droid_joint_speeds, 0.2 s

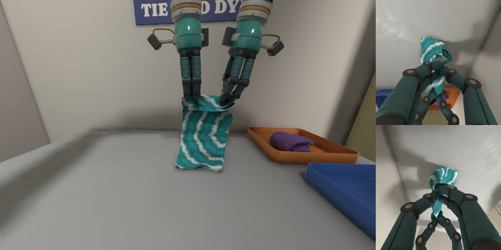R joints 115 55 -79 97 -79 75 58, 531 -56 187, 13 20 -97, -98 -13 -16, 0, tips 0 -6 146, 12 8 146, -12 7 148. L joints 140 46 -110 96 -65 62 76, 519 33 188, 16 -6 -99, 98 14 15, 0, tips 0 12 145, 12 -2 146, -12 -1 147. Torso joints 428. Base. Head 6 17. Camera 195 10 207, 95 10 -29, 10 -99 0

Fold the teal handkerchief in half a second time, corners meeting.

[0.33, 0.21, 0.06, 0.21, 0.23, 0.11, 0.11, 1.00, 0.000, 0.000, 0.000, 0.000, 0.000, 0.000, 0.000, 0.000, 0.000, 0.32, 0.14, 0.15, 0.14, 0.10, 0.25, 0.11, 1.00, 0.000, 0.000, 0.000, 0.000, 0.000, 0.000, 0.000, 0.000, 0.000, 0.002, 0.000, 0.000, 0.00, 0.00, 0.00]
